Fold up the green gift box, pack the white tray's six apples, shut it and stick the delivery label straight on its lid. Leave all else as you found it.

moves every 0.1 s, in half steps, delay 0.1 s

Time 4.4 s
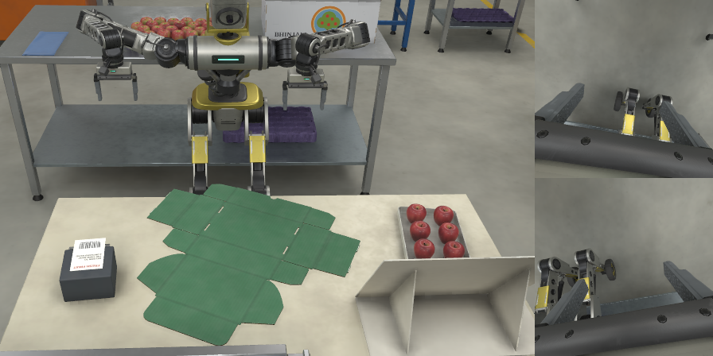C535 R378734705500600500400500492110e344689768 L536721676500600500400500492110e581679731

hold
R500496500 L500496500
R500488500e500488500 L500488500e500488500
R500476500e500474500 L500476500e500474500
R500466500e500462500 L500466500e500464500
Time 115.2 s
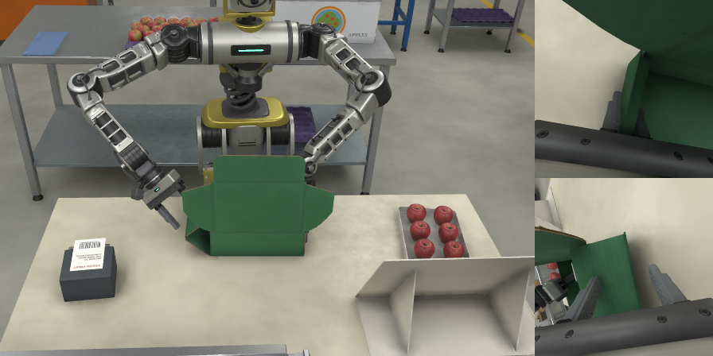C535 R456745557565570471426567497070e377686626 L532761557502595469400500495009e579672614

R551490500500500500500e517498477
R552490501501500510500e523488466
R547490501500500521500
R538494501499500528500
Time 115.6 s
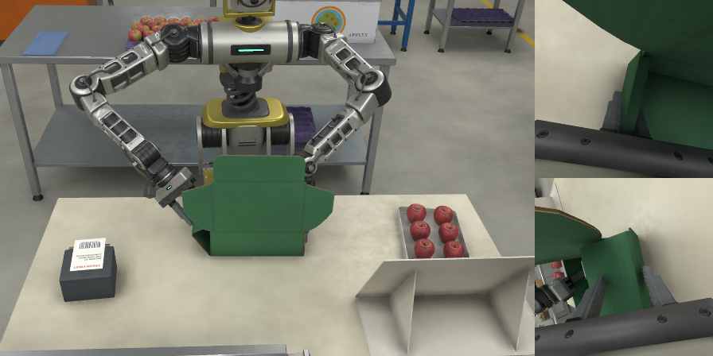C535 R467743557563572471424565498054e382685619 L532761557502595469400500496009e578672614

R530496500498500531500
R523498498500500533497
R517500498500500527500
R514500498499500517500
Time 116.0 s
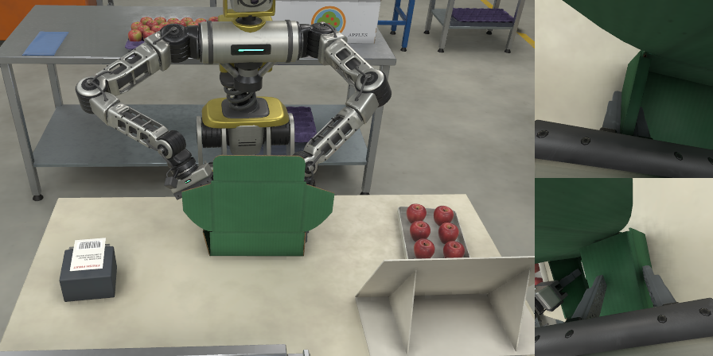C535 R473741558543585471410544497052e389683612 L532761557502595469400500496009e578672614

R506500497500500508500
hold
hold
hold
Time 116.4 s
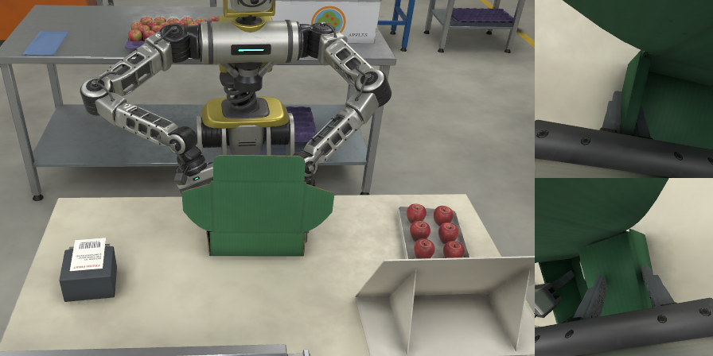C535 R474741558540587470409541497051e391682610 L532761557502595469400500496009e578672614

R501508499500500508500
R501512499499500517497
R501516499500500524500
R501522499500500530497
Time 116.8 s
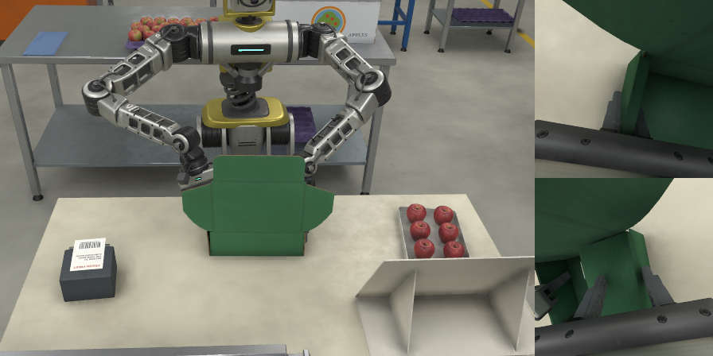C535 R474742558533589470406534497049e395682607 L532761557502595469400500496009e578672614

R501530499500500533500
R499538499500500533490
R493542498498500531500e544502477
R490548495500500527490
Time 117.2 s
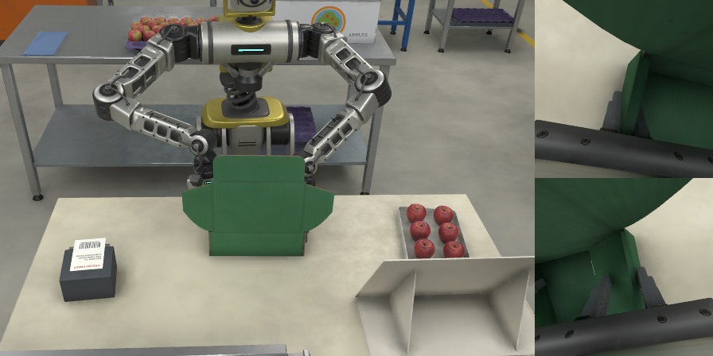C535 R474748558511594469401511497037e404683602 L532761557502595469400500496009e578672614

R488542489501500516488
R488534487501500507472
R486524488
R489522488
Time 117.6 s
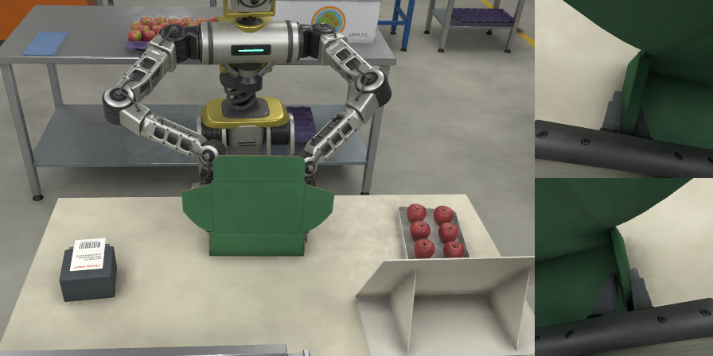C535 R472754556501595469400500497012e407684601 L532761557502595469400500495009e578672614

hold
hold
hold
hold
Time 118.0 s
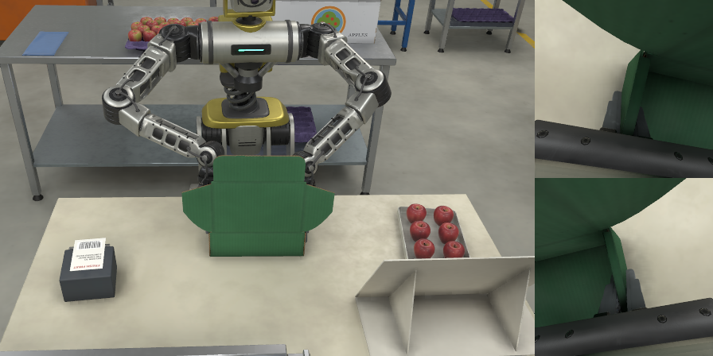C535 R471755556502595469400500496008e407684601 L532761557502595469400500495009e578672614

hold
hold
hold
hold
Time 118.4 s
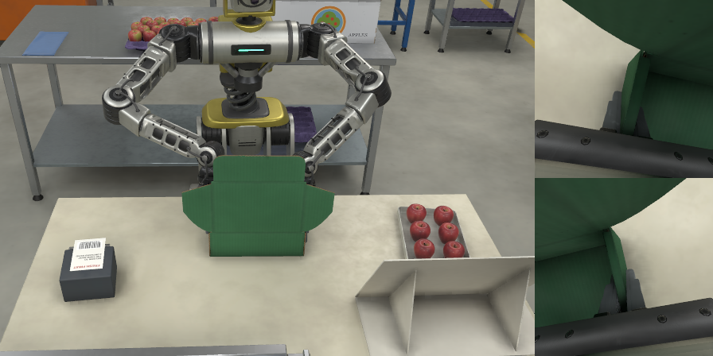C535 R471755556501595469400500496008e407684601 L532761557502595469400500495009e578672614

R495518491500502500507
R495520491
R496528493
R496538493499502501500
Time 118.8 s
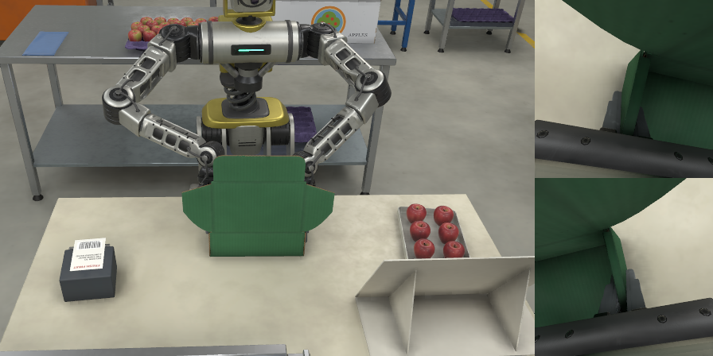C535 R471755556501595469400500496008e407684601 L532761557502595469400500495009e578672614

R498548491500502503500
R497552494503502503507
R499540499501502504500
R497532500500502508500
